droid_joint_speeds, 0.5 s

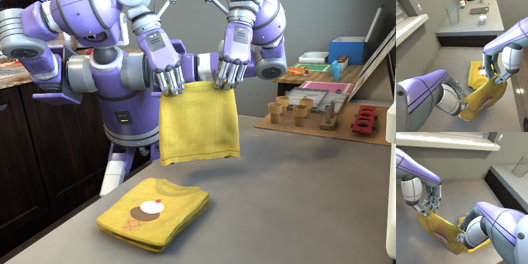R joints 154 -10 -77 77 104 -83 75, 374 248 270, -43 11 -90, 85 40 -35, 3, tips 15 41 123, 20 59 125, 4 59 125, -13 54 122. L joints 145 91 -62 114 113 -109 46, 345 351 271, -30 -32 -90, -93 -10 35, 2, tips 19 -41 123, 22 -59 126, 4 -57 125, -13 -52 122. Torso joints 252. Base. Camera 1116 354 442, -93 -8 -36, -6 100 -5

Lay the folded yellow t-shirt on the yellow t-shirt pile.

[0.14, 0.12, -0.12, 0.18, 0.12, 0.04, 0.45, 1.00, 0.000, 0.000, 0.000, 0.000, 0.000, 0.000, 0.000, 0.000, 0.000, 0.000, 0.000, 0.000, -0.05, -0.21, -0.04, -0.16, 0.06, -0.02, -0.29, 1.00, 0.000, 0.000, 0.000, 0.000, 0.000, 0.000, 0.000, 0.000, 0.000, 0.000, 0.000, 0.000, -0.002, 0.000, 0.000, 0.000]
